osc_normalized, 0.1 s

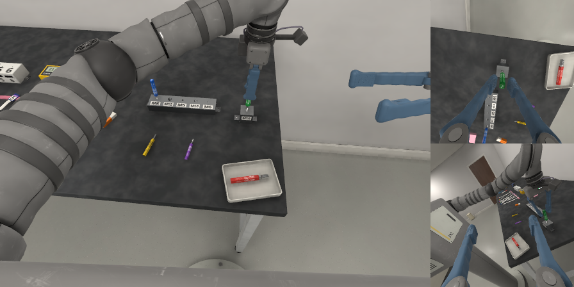R 387 -248 295, 9 98 -19, 92 -15 -35, 124. L 576 -80 122, 0 0 -100, -99 10 0, 25. Camera 91 2 565, 56 2 -83, 3 -100 0

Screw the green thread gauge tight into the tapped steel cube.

[0.000, 0.000, 0.000, 0.000, 0.000, 0.000, -1.00, 0.000, 0.000, 0.000, 0.000, -0.001, 0.095, 0.59]
